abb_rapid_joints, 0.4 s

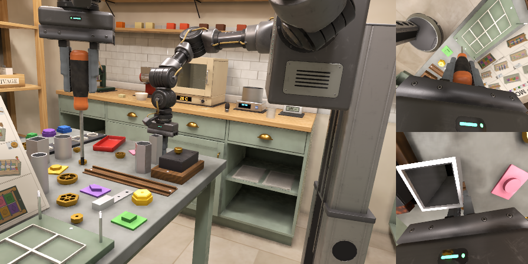R joints 88 20 -126 96 -54 -5 -93, 494 -188 25, 0 0 -100, 98 -21 0, 8. L joints 134 52 -129 113 -78 22 77, 459 400 329, 0 0 -100, 93 37 0, 29. Torso joints 876. Base. Camera 161 867 388, 18 -95 -24, -98 -20 7
T_ROB_R: MoveAbsJ [87.8,20.0,-125.6,95.6,-54.0,-5.4,-93.2], vmax, fine, tool0;
T_ROB_R: g_MoveTo 7.9;
T_ROB_L: MoveAbsJ [133.7,51.5,-128.8,113.4,-77.8,22.5,76.8], vmax, fine, tool0;
T_ROB_L: g_MoveTo 28.9;
Set_torso [876.5];
Set_base [0.0,0.0,0.0];

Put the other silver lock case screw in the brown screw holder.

T_ROB_R: g_MoveTo 45.9;
T_ROB_L: g_MoveTo 0.2;
Set_base [-0.1,0.0,0.0];
